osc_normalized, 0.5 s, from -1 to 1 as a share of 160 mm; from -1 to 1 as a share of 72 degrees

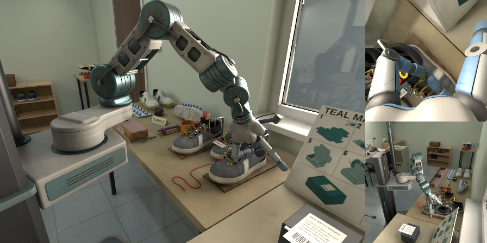R 442 -412 96, 42 -16 -89, -82 36 -45, 13, tips 0 -16 127, 124 0 138, 0 16 127, -124 0 138. Base. Camera -229 -583 456, 77 54 -35, 58 -82 0

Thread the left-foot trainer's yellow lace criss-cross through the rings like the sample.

[0.001, -0.001, -0.005, 0.000, 0.000, 0.000, 0.97, 0.000, 0.038, 0.000, 0.000, 0.000, 0.000, 0.000, -0.045, 0.004, 0.000, 0.000, 0.000, 0.000, 0.000, 0.000]
